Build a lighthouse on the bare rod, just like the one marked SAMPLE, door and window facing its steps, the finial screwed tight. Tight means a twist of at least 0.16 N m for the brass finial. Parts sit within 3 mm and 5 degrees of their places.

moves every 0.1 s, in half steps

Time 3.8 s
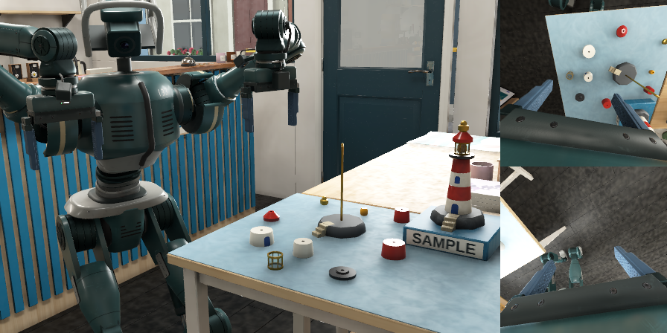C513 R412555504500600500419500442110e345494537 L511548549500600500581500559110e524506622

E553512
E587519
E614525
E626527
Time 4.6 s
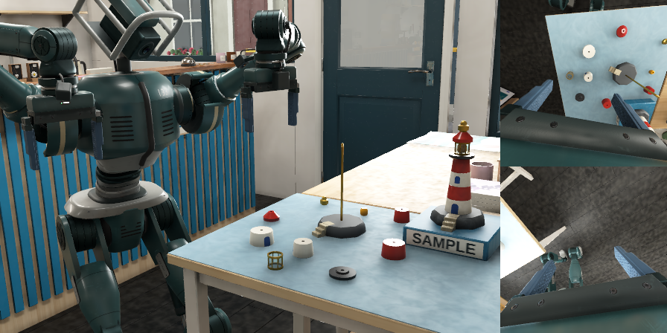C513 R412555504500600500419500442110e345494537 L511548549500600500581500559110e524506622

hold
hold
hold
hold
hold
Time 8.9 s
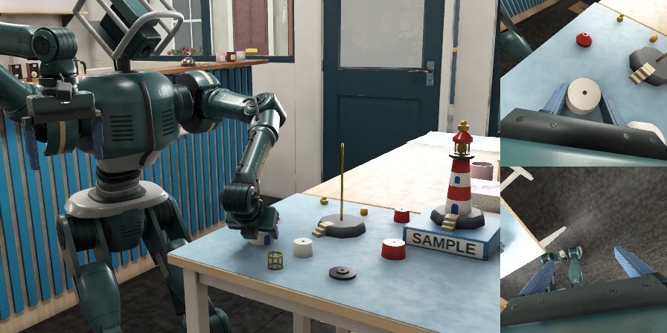C513 R412555504500600500419500442110e345494537 L505615565524565572595499469056e508546590

L507442501500518500500
L513420503501526502500
L525400505500538500500e511412521
L541392510502548499500e505390531
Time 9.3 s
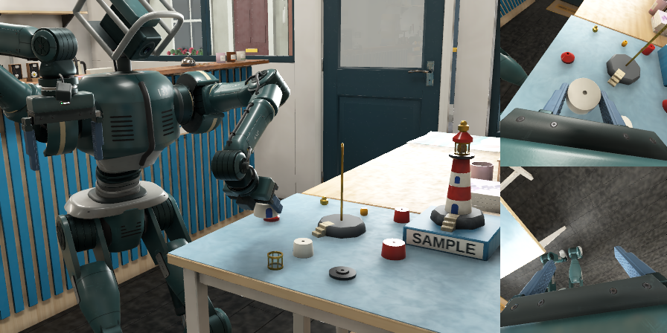C513 R412555504500600500419500442110e345494537 L510597566541565564585499447056e511532593

L555392514502554499500e514392549
L566396518502558499500e526404568
L571400520502562499500e533414585
L573404519500562500500e535426599
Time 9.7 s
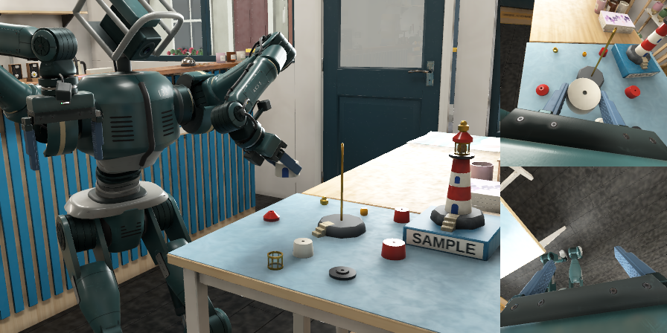C513 R412555504500600500419500442110e345494537 L524574570566565539552500414056e516510608

L575408519500562500500e540438612
L579418522502562499500e542454625
L586438523502564499500e553488637
L592460525500562500500
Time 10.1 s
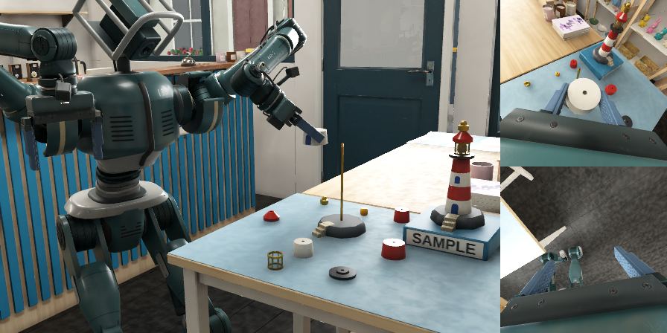C513 R412555504500600500419500442110e345494537 L542558575576565504505500400056e526502635

L586482523500554500500
L572496521501542497500e542558607
L550502514501530497500e532560576
L530502509500518500500e517540545
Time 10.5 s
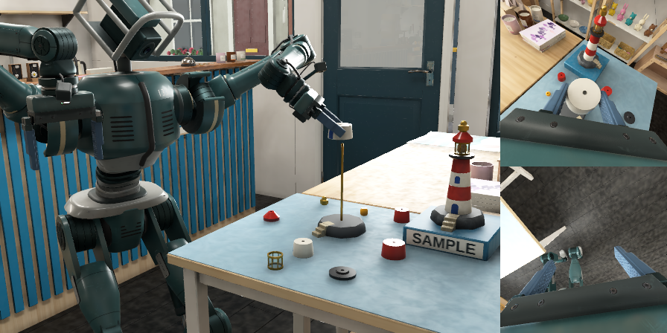C513 R412555504500600500419500442110e344494537 L556557579575564482477500403056e535512659

L513500504e507518521
hold
hold
hold
L500506500
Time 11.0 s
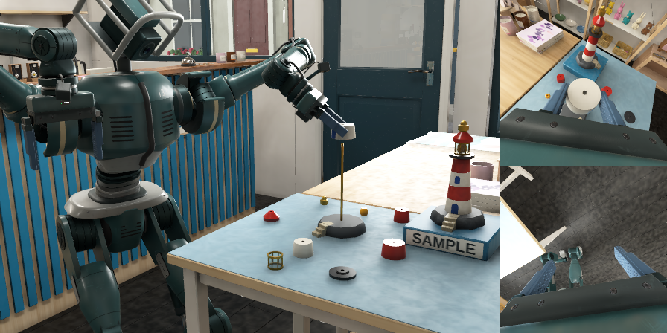C513 R412555504500600500419500442110e345494537 L557557580574564481475500403056e536515662

L500512500
L500518500
L498518501
L497522499e507516496
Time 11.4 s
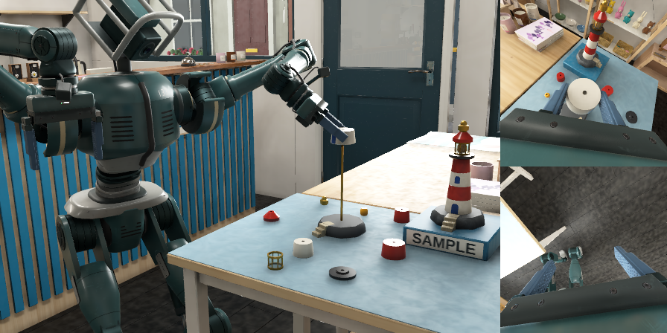C513 R412555504500600500419500442110e345494537 L557561580574564481475500403056e537516662

L499532498e512526498
L502550499
L500568500
L500584500500502500500e513542486
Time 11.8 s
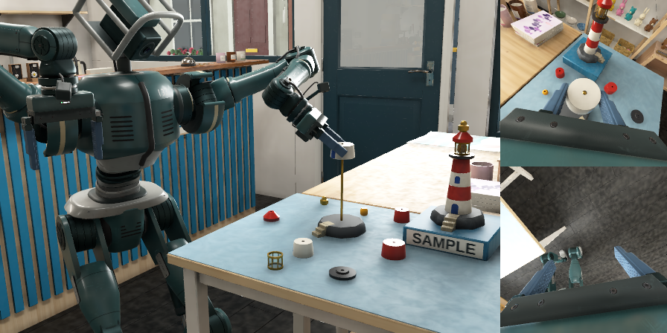C513 R412555504500600500419500442110e345494537 L557571579574564481475500403056e539522660

L500592500e515552485
L500594500e512544485
L500594500e510546479
L500592500e510550484
